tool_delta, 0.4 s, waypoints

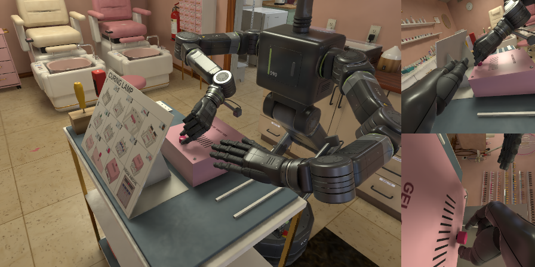R -42 450 701, -74 66 -12, 8 -10 -99, 21, tips 12 21 124, 15 69 126, 7 44 66, -10 42 58, -22 41 52. L 128 429 511, -19 85 49, 80 42 -43, 30, tips 55 -104 74, 27 -144 97, 4 -154 102, -18 -145 98, -40 -122 85. Base. Camera 577, 1 53 85, 100 -2 0

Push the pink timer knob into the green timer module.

R462464449500500500504t503498500i500505500m500500508r500498507l501499505 L500500500500500500500t500500500i500501500m500500500r500500500l500500500 B500500500
